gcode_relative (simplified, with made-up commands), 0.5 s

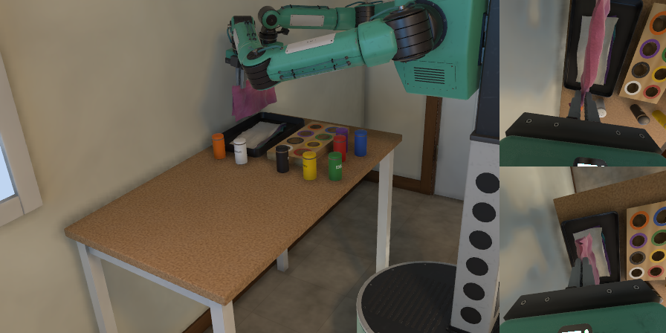R 739 -76 235, 12 -1 -99, -99 0 -12, 2. L 739 90 235, 13 0 -99, -99 0 -13, 8. Base. Camera -401 1534 779, 56 -71 -43, -81 -59 -8

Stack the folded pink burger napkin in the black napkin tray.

T1 G91 G1 X58.3 Y4.6 Z-43.4 A0.1 B-2.9 C0.0 S0.0
T2 G91 G1 X57.5 Y4.6 Z-43.5 A0.2 B-2.8 C0.1 S4.4
